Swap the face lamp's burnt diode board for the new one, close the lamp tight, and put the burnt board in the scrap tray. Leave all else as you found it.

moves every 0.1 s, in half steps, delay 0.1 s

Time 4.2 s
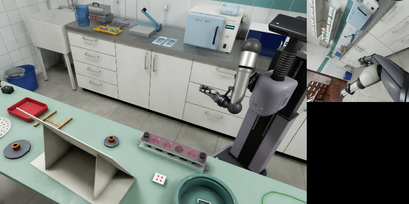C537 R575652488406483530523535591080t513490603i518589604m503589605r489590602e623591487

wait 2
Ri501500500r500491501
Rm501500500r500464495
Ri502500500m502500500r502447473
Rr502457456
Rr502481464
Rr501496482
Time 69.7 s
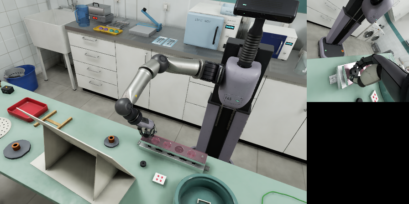C537 R502669414499600499594501535018t514524604i520556605m505555604r492535548e515609466

R506498500501348499500
R506498500503348500500e530474456
R506498500503346500500
R504498502501346501500e510464505
R504498502501346501500
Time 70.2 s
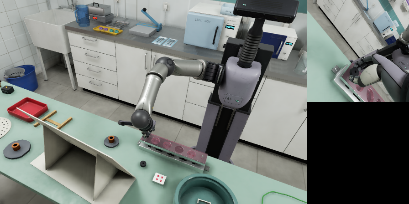C537 R502669414500600500518500598018t513524604i520556605m505555604r492535547e520604458

R503498500500346500500
R503498500500346500500
R501498501500348500500
R501498501501348501500
R501498501501350501500
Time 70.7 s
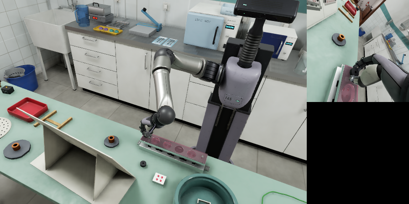C537 R502669414500600500423501564019t511524604i520555605m505555604r492535547e517598470

R501500501501350501500t502517495r500501499
R500500500500350500500
R501500499500348500500
R501500499500348500500e473594648
R501500499500350500500
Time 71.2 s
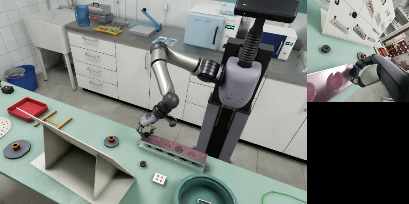C537 R502669415501600501406501467018t512523604i520555605m505554604r492536546e512604495

R501500499499354501500
R502498496497386503500
R502498496497430503500
Rt502518494
hold
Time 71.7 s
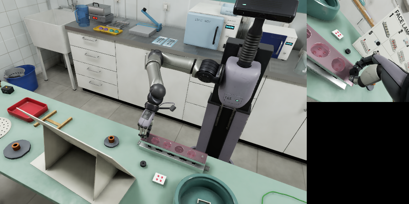C537 R502669415500600500450500414018t512523604i520555605m505554604r492536546e512621510

hold
hold
R501500499500500500500
hold
hold
hold
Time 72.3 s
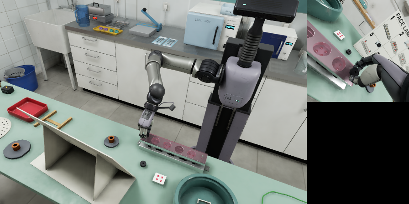C537 R502669415499600500451500413018t512523604i520555605m505554604r492536546e512622510

R503500497501508499500t502514496i499494498m500496498
R503500497501520499500t501505499i500498500m500498500
R503500497501558499500t500499500i500501500m500501500e495460469
R503500494501600499500t500498500i500502500m500502500
R503500494500632500500t501497500i500503500m500503500
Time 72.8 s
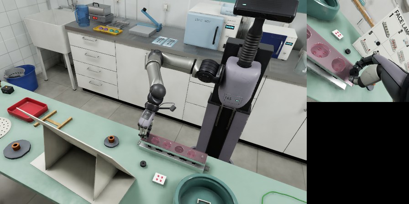C537 R502669415500600500438501422021t511521604i520556605m505556605r492536546e511617507

R502498496500648503500t501496500i500504500m500504500
R500498497500652503500i500503500
R500498497500654503500r500500501
R501498499500654503500i500501500m500501500r500499504
R503498497500652503500i500502500m500501500r500497505
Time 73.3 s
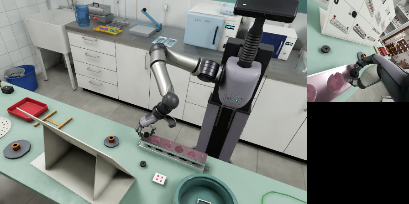C537 R502669414501600500401501510030t512518604i520560605m505560605r492536547e514599480

R503498500500652503500r500498506
R503498500501652501500m500501500
R504498502501652501500r500500504e527518417
R504498502501652501500e527516429
R504498502501652501500
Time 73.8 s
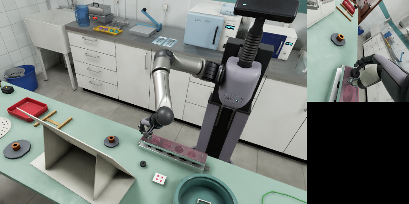C537 R502669414500600500459500591031t512517604i520562605m505561605r492534555e520601461

R503496500500652500500
R503496500500650500500
R501496501500650500500
R503498503500652500500
R503498503500652500500
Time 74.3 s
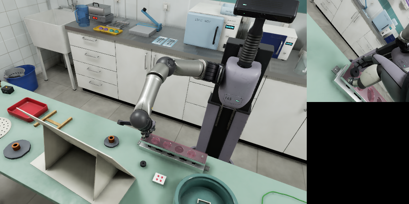C537 R502669414500600500558500581032t512517604i520562605m505561605r492534555e519607459

R504498502500652500500
R504496502500652500500
R504496502500652500500
R504496502499654499500e475486635
R504498502499654499500
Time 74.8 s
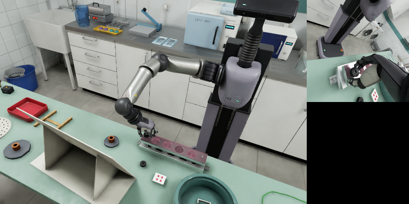C537 R501669415499600501598501480032t512517604i520562605m505561605r492534555e512606478

R506498500499654499500
R507498499499652499500
R507498496499650499500
R507496493496644498500e539416551
R506496495496638498500e567362490
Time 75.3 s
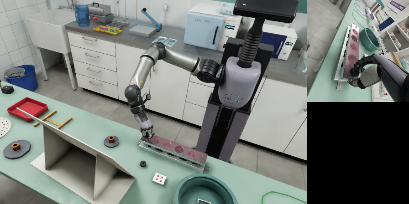C537 R502670415499600502541502409032t512517604i520562605m505561605r492534555e514601501

R501494499494608500500e571364462
hold
R497496503497530500500
hold
hold
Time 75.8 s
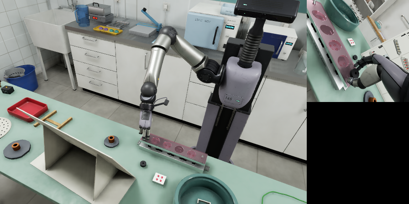C537 R502669414500600500486500401032t512517604i520562605m505561605r492534555e523583496

hold
R503496497500494500500t501506500i500495500m500495500
R503496497500488500500t501511500i500489500m500489500
R501496499500484500500i500489500
R500496500499476501500t500503499i500501500m500501500
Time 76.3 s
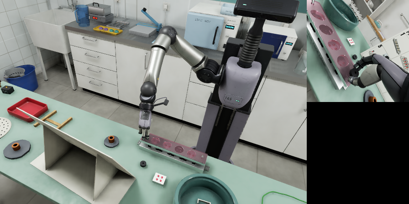C537 R502669414500600500488500401021t513522605i520555605m505555605r492534555e522586497

R500498497501442501500t501511496i499501499m500500498r500500498
R500498497501404501500t501518494i499497498m500496497
R497498497500374500500t501518494i499495498r500500497e444624492
R496496498499358499500t500520494i499493498m500493498
R499496496499352499500r500500498e478546406
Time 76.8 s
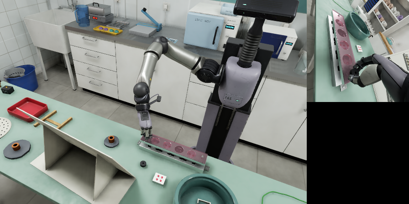C537 R502669415499600502539502408018t516524604i520555604m505555604r492534553e513604499

R500496494497348497500t497517494i499492498r500500498e489530379
R502498493497346497500m499492497r500500498
R504498493499346496500i499491498m499491497r500500498
R506498495499346496500
R506498495500348497500t496515495r500501498
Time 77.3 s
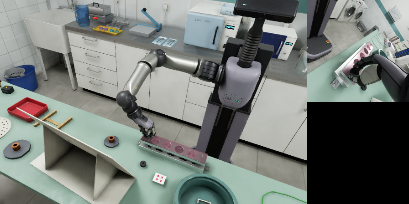C537 R501669415499600500600501497018t516526604i520556605m505556605r492534550e513608475

R506498495500348497500
R507498496501348499500
R507498496501346499500r500501499
R507498496503346500500
R509498497501346501500
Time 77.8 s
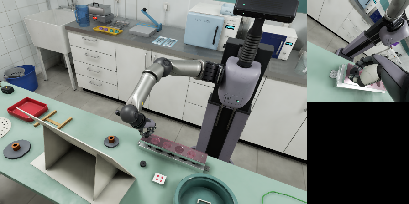C537 R501669415500600500562500578018t515525604i520555605m505556605r492535548e519607459

R507498499501346501500
R507498499500346500500
R506498500501346499500
R506498500501346499500
R504498502501346501500e477478576
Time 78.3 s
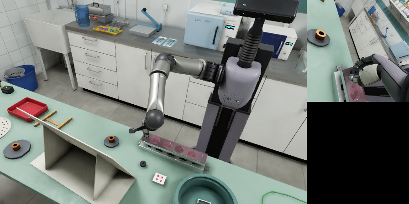C537 R502669414500600500455500589018t514525604i520555605m505556605r492536548e519600463

R506498503501348501500
R503498503500348500500
R503498503500348500500t497517494r500501499
R503500503500346500500
R504500502500346500500
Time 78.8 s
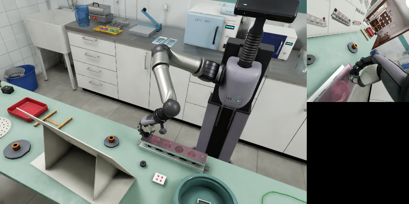C537 R502669414501600500401501517018t514523604i520553605m505554604r492536547e514600484

R504500502499346501500
R503500500499348501500
R501500501499354501500
R500498500497388503500
R500498500497432503500
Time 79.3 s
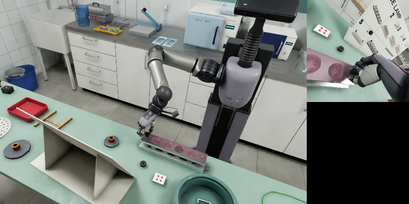C537 R502669414501600501434502425018t514524604i520554605m505555604r492537547e511618508

hold
hold
hold
hold
R500500500
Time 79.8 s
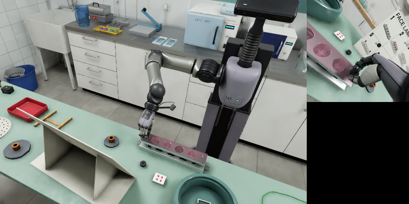C537 R502669414500600500450500413018t513524604i520553605m505555605r492537547e512621510

hold
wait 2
R499500499500506500500t499513496i499496498m501495498
R499500499500518500500t500504499i500499499m500498499
R499500499501554501500t500499500i500501500m500501500e495464472
R500500497501594501500t500498500i500502500m499502500
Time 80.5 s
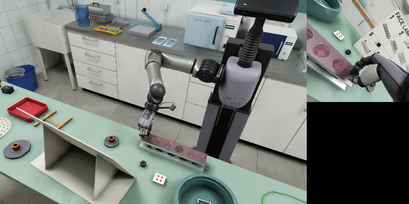C537 R502669414500600500446500416019t513523604i520554604m505556605r492537547e511619509

R502500496500626500500t500497500i500503500m500503500
R502498496499644501500t500496500i500504500m500504500e513384370
R502496496499650501500t500496500i500505501m500504500r500499504
R500496497500652503500r500497505
R503498497500652503500m500502500r500498505
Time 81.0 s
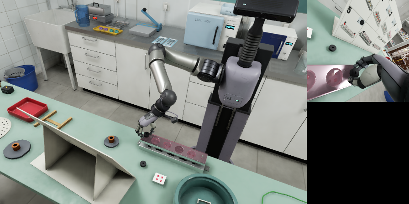C537 R502669414501600501401501487030t513518604i520560605m505561605r492536549e513600486

R504498499500652503500r500499505
R504498499500652503500
R503498500501652501500
R503498500501652501500r500500501
R504498502501652501500e524520429
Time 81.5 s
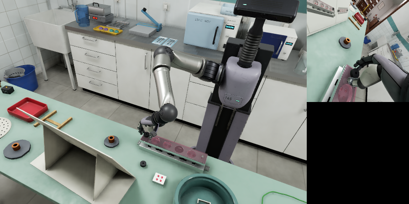C537 R501669414500600500439500579032t513517604i520561605m505562605r492534555e519599464

R504498502500652500500
R504498502500652500500
R501498501500652500500
R501498501500652500500
R501498501500652500500
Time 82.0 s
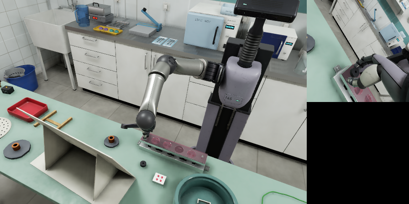C537 R502669414500600500548500588032t513517604i520561605m505562605r492534555e520605457

R503496503500652500500
R503496503500652500500
R503496503500652500500
R504496502500652500500e469486616
R506496500500652500500
